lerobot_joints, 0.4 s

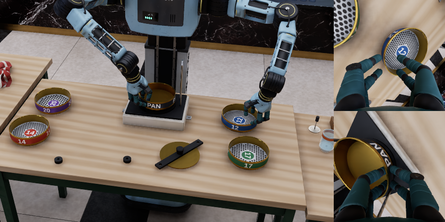R joints 103 20 -129 105 117 -46 104, 349 -23 104, -26 22 -94, 73 -59 -33, 0, tips 19 -6 130, 19 7 130, -19 7 130, -19 -6 130. L joints 89 85 -118 96 -77 74 -134, 329 433 79, -27 -22 -94, -72 -61 34, 31, tips 19 23 131, 19 -24 131, -19 -24 131, -19 24 131. Torso joints 721. Base. Camera 1833 307 1145, -80 -12 -58, -17 98 3
{"right_j1.pos": 102.7, "right_j2.pos": 20.1, "right_j3.pos": -129.0, "right_j4.pos": 105.4, "right_j5.pos": 117.1, "right_j6.pos": -46.1, "right_j7.pos": 103.7, "right_grip.pos": 0, "right_thumb_x.pos": 18.6, "right_thumb_y.pos": -5.7, "right_thumb_z.pos": 130.2, "right_index_x.pos": 18.6, "right_index_y.pos": 7.4, "right_index_z.pos": 129.9, "right_middle_x.pos": -18.6, "right_middle_y.pos": 6.6, "right_middle_z.pos": 129.8, "right_ring_x.pos": -18.6, "right_ring_y.pos": -6.2, "right_ring_z.pos": 130.1, "left_j1.pos": 89.3, "left_j2.pos": 84.7, "left_j3.pos": -118.4, "left_j4.pos": 95.8, "left_j5.pos": -77.3, "left_j6.pos": 74.5, "left_j7.pos": -134.0, "left_grip.pos": 28, "left_thumb_x.pos": 18.6, "left_thumb_y.pos": 23.3, "left_thumb_z.pos": 131.2, "left_index_x.pos": 18.6, "left_index_y.pos": -23.7, "left_index_z.pos": 131.4, "left_middle_x.pos": -18.6, "left_middle_y.pos": -23.7, "left_middle_z.pos": 131.4, "left_ring_x.pos": -18.6, "left_ring_y.pos": 23.9, "left_ring_z.pos": 131.4, "t1.pos": 721.4, "forward.pos": 0.0, "left.pos": 0.0, "turn_left.pos": 0.0}

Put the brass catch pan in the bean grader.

{"right_j1.pos": 100.6, "right_j2.pos": 19.5, "right_j3.pos": -129.5, "right_j4.pos": 103.9, "right_j5.pos": 116.3, "right_j6.pos": -45.2, "right_j7.pos": 103.2, "right_grip.pos": 0, "right_thumb_x.pos": 19.4, "right_thumb_y.pos": 20.3, "right_thumb_z.pos": 113.2, "right_index_x.pos": 17.6, "right_index_y.pos": -29.7, "right_index_z.pos": 100.9, "right_middle_x.pos": -19.6, "right_middle_y.pos": -30.5, "right_middle_z.pos": 99.8, "right_ring_x.pos": -19.6, "right_ring_y.pos": 33.7, "right_ring_z.pos": 92.1, "left_j1.pos": 89.3, "left_j2.pos": 84.7, "left_j3.pos": -118.4, "left_j4.pos": 95.8, "left_j5.pos": -77.3, "left_j6.pos": 74.5, "left_j7.pos": -134.0, "left_grip.pos": 28, "left_thumb_x.pos": 18.6, "left_thumb_y.pos": 23.5, "left_thumb_z.pos": 131.3, "left_index_x.pos": 18.6, "left_index_y.pos": -23.6, "left_index_z.pos": 131.5, "left_middle_x.pos": -18.6, "left_middle_y.pos": -23.7, "left_middle_z.pos": 131.5, "left_ring_x.pos": -18.6, "left_ring_y.pos": 23.8, "left_ring_z.pos": 131.4, "t1.pos": 721.5, "forward.pos": 0.0, "left.pos": 0.2, "turn_left.pos": 0.0}
